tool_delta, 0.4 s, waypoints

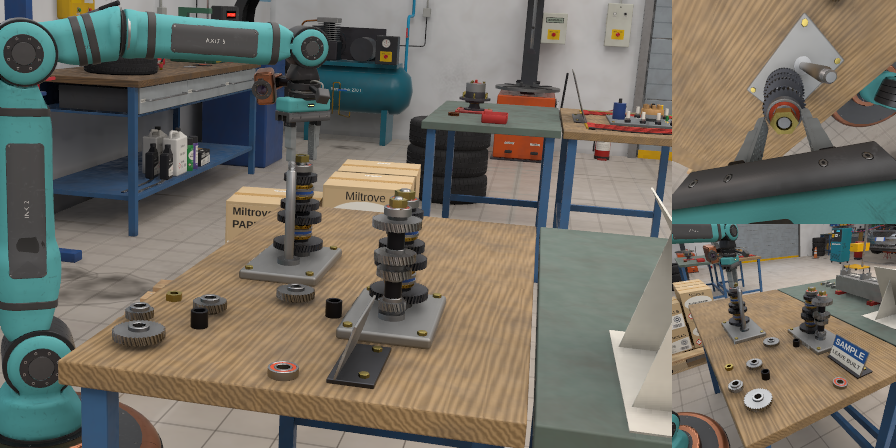R -59 301 1910, 0 100 0, -75 0 -67, 47. Base. Camera 536, 1 23 97, 100 -5 0

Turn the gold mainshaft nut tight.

R500500499499500460474 B500500500
